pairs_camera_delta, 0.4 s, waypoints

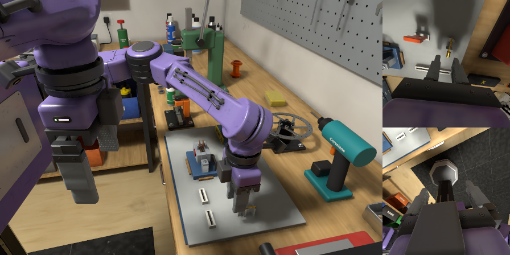R -132 55 366, 1 83 55, -1 55 -83, 94. L 102 165 586, 1 83 56, 20 54 -81, 30. Base. Camera 527, -1 -83 -55

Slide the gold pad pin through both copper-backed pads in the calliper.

R: position x=+0 y=+0 z=+0 | L: position x=+2 y=+22 z=+11 rotation rx=-0.2 ry=+0.1 rz=-0.3 | base forward=+0 left=+0 turn_left=+0.0
